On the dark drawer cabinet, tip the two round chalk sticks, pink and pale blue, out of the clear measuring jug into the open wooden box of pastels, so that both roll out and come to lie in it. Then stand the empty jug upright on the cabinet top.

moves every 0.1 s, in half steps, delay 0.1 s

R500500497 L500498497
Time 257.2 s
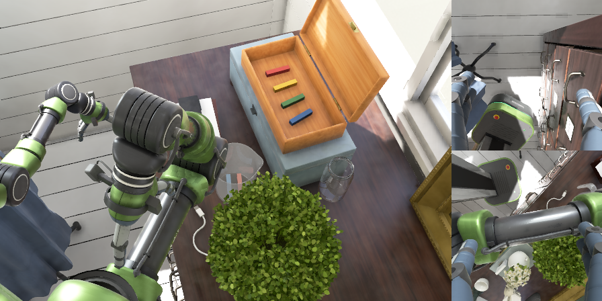C560 R465691328499600503545498589126t500425646i512574647m488574647e486714373 L396846472501600501599499517126t500575645i512426647m488426647e361772386

R499496496496494501500
R498492491491486502500
R496486493484478503500
R497482497481472503500
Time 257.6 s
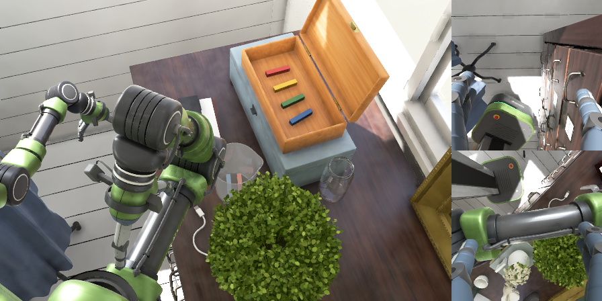C560 R465690327498600499539502592126t500425646i512574647m488574647e484714374 L396846472501600501599499517126t500575645i512426647m488426647e361772386

R500480503478468506500
R502478509478466506500
R506478513477464507500
R509478519477462507500
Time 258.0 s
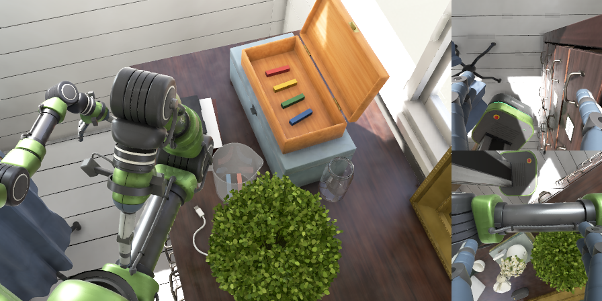C560 R466687329496599485519516597126t500425646i512574647m488574647e478717376 L396846472501600501599499517126t500575645i512426647m488426647e361772386

R508480525476460506500
R510480529476458506500
R509482532476458506500
R511484533477458507500
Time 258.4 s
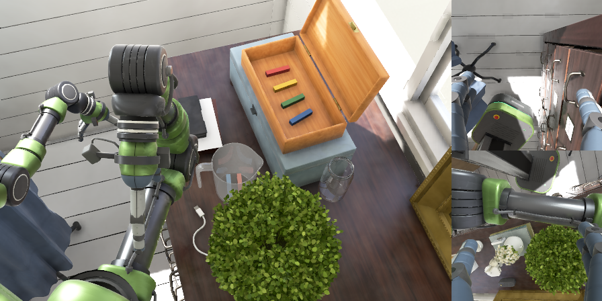C560 R467683334498595469494531595126t500425646i512574647m488574647e469720377 L396846472501600501599499517126t500575645i512426647m488426647e361772386

R512488535478460506500
R512488535478458506500
R513490536480458507500
R513492539480458507500
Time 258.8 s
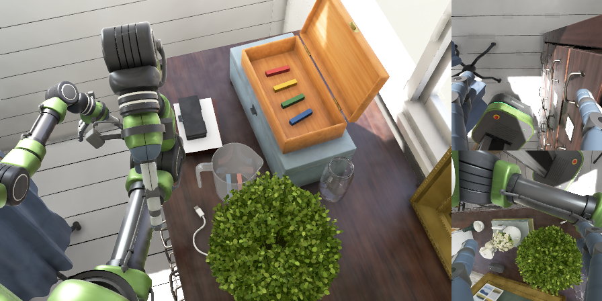C560 R470681340503590456469543585126t500425646i512574647m488574647e462724378 L396846472501600501599499517126t500575645i512426647m488426647e361772386

R513496542480458507500
R511498543480458507500
R510498545480458507500
R508500546480456507500
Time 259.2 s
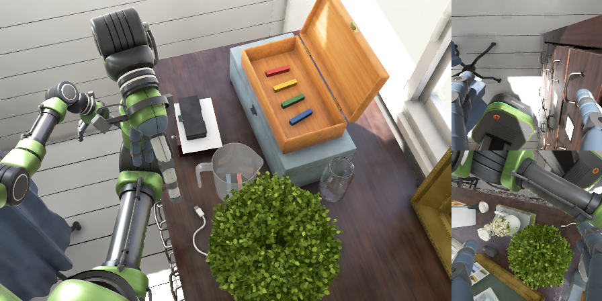C560 R472680348511584447447551568126t500425646i512574647m488574647e456727377 L396846472501600501599499517126t500575645i512426647m488426647e361772386

R507502547480456507500
R504504547481456509500
R503508548481458509500
R501510550481458509500
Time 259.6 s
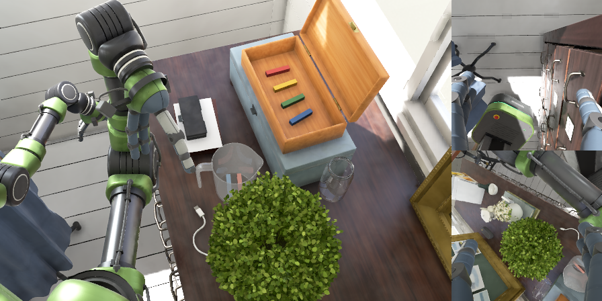C560 R473681357522578441430554545126t500425646i512574647m488574647e449730377 L396846472501600501599499517126t500575645i512426647m488426647e361772386

R500514551481458509500
R499518554481456509500
R499524554481456509500
R499528554481456509500
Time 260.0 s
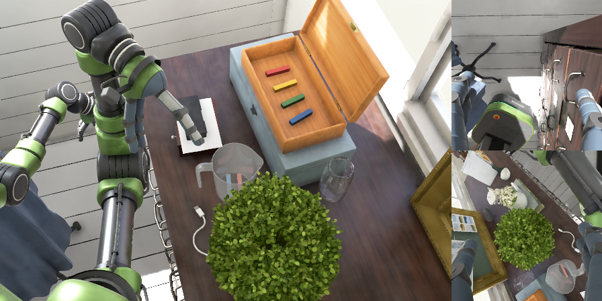C560 R473684367534572439418554519126t500425646i512574647m488574647e442734375 L396846472501600501599499517126t500575645i512426647m488426647e361772386

R499532554482458510500
R499538554482458510500
R499546554482458510500
R499554554482456510500
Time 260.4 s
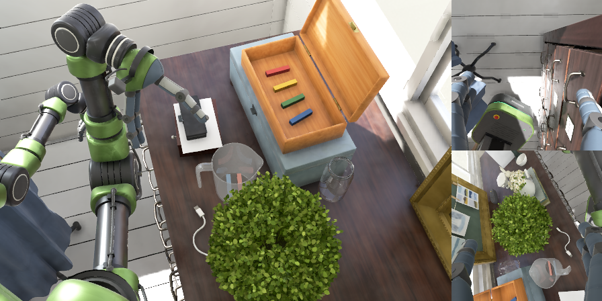C560 R473690377545567441414550491126t500425646i512574647m488574647e438740373 L396846472501600501599499517126t500575645i512426647m488426647e361772386

R501560552484456512500
R502566551484456512500
R504572550484458512500
R505578549481458512500
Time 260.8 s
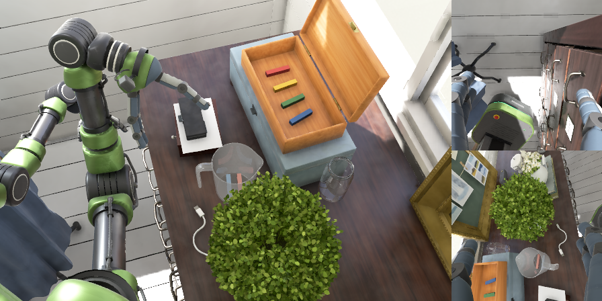C560 R474702387555564447417541463126t500425646i512574647m488574647e436748368 L396846472501600501599499517126t500575645i512426647m488426647e361772386

R506582546481458512500
R509588543481458512500
R512592540481458512500
R515596538481458512500
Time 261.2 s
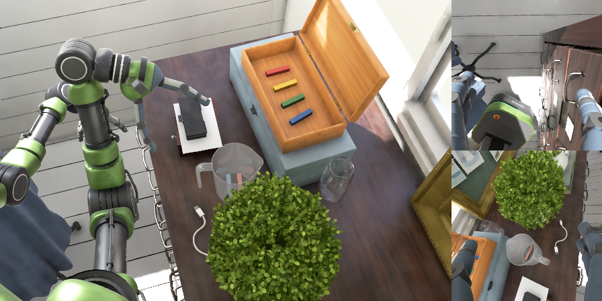C560 R475717395564562454427530439126t500425646i512574647m488574647e436759362 L396846472501600501599499517126t500575645i512426647m488426647e361772386

R518600532480458510500
R519602528480458510500
R520600523481458509500
R520596520481460509500
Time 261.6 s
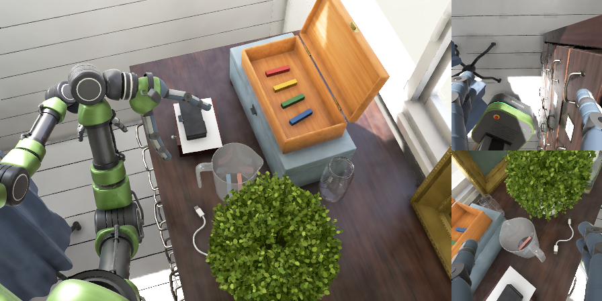C560 R478734401571561463444516419126t500425646i512574647m488574647e439770354 L396846472501600501599499517126t500575645i512426647m488426647e361772386

R517590517484462509500
R518584514484464509500
R515572511485466508500
R515560508487468506500
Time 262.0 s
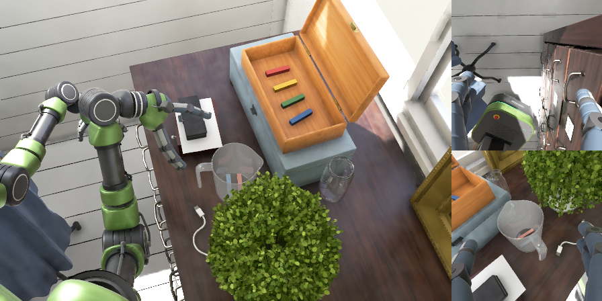C560 R481750405575561473463505407126t500425646i512574647m488574647e442779344 L396846472501600501599499517126t500575645i512426647m488426647e361772386

R511540506491476505500
R507520502
hold
hold
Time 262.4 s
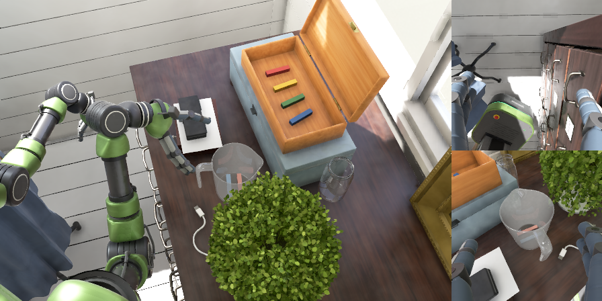C560 R483755406576561479473500404126t500425646i512574647m488574647e444782341 L396846472501600501599499517126t500575645i512426647m488426647e361772386

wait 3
R500498494
hold
R502498496
R502498496
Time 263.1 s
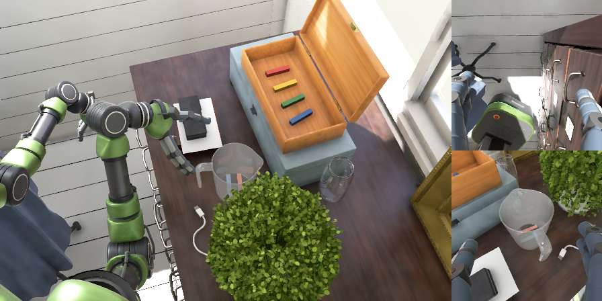C560 R483755406576561479473500404126t500425646i512574647m488574647e444782341 L396846472501600501599499517126t500575645i512426647m488426647e361772386

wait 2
R502496487500496500500
R503496476500492497500
R506498468499484493500
R509502468498478491500
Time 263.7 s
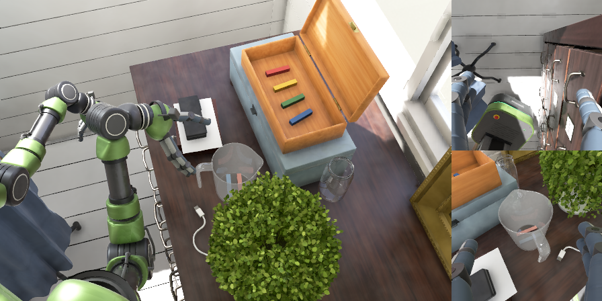C560 R483754404577561481475501403126t500425646i512574647m488574647e444784338 L396846472501600501599499517126t500575645i512426647m488426647e361772386

R516512470498470489500
R526520475498464486500
R541536480499466487500
R556546485499472490500
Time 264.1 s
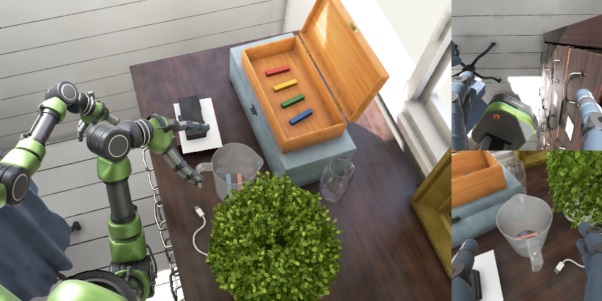C560 R486757399584555495494500400126t500425646i512574647m488574647e446791325 L396846472501600501599499517126t500575645i512426647m488426647e361772386

R566554490
R567556494500492497500
R558550497
R550542499
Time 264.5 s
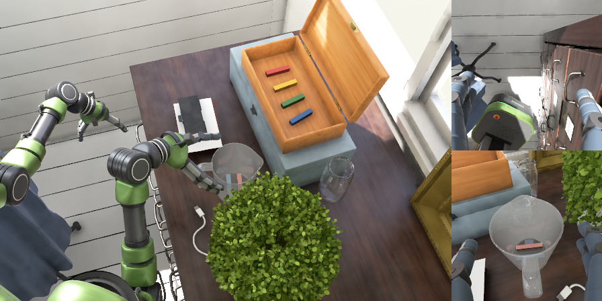C560 R497766398585552503504500400126t500425646i512574647m488574647e451796315 L396846472501600501599499517126t500575645i512426647m488426647e361772386

R538530498500500500500
R528522499
R517512498
hold
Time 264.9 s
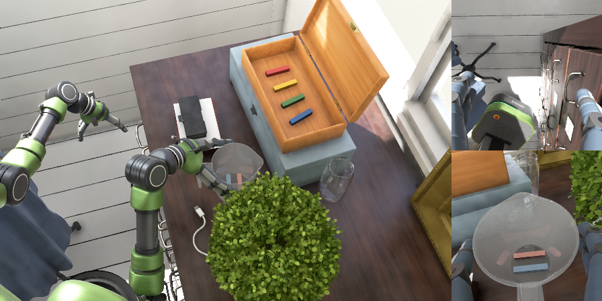C560 R504772398585552503504500400126t500425646i512574647m488574647e453797312 L396846472501600501599499517126t500575645i512426647m488426647e361772386

hold
Rt500504500i500496500m500496500
Rt500505500i500495500m500495500
hold
